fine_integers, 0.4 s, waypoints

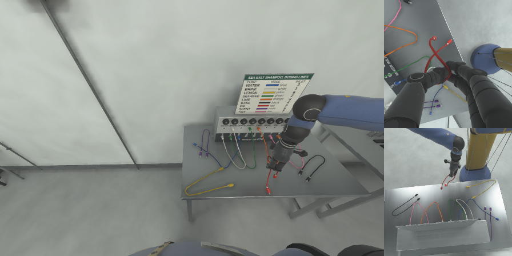R 490 -433 1148, 4 -10 -99, -87 48 -8, 0, tips 0 -4 174, 15 3 178, -15 4 177. Base. Camera 138 -11 1748, 73 -1 -68, -1 -100 -1
49003,-43295,114793,15805,-26897,1584,0,0,-382,17418,1517,334,17756,-1517,423,17653,0,0,0

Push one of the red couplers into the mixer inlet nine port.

51546,-44152,122171,11978,-28831,791,0,0,1759,16174,1517,-1640,16732,-1517,-1370,16766,-2,2,0
